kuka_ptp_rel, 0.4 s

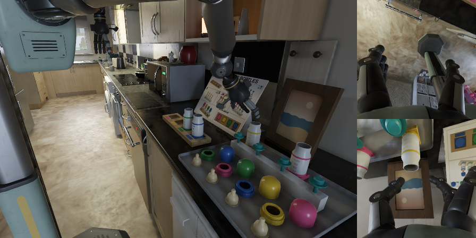R joints 98 56 -123 96 -45 -34 59, 659 -431 1076, 57 -28 -77, 44 90 0, 52, tips 0 -35 145, 23 103 129, 0 34 146, -23 102 129. L joints 157 62 -134 136 -84 32 -116, 363 317 1300, 0 1 -100, 0 -100 -1, 126, tips 0 76 145, 23 -74 147, 0 -74 147, -23 -74 147. Torso joints 930. Base. Camera -18 -794 1331, 59 72 -37, 77 -63 0

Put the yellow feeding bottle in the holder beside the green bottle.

R: PTP_REL {A1 -1.38, A2 0.53, A3 -0.60, A4 -2.76, A5 3.40, A6 1.38, A7 -3.44}
R: GRIP(52.1)
L: PTP_REL {A1 0.07, A2 -0.05, A3 0.12, A4 0.18, A5 0.03, A6 0.11, A7 0.24}
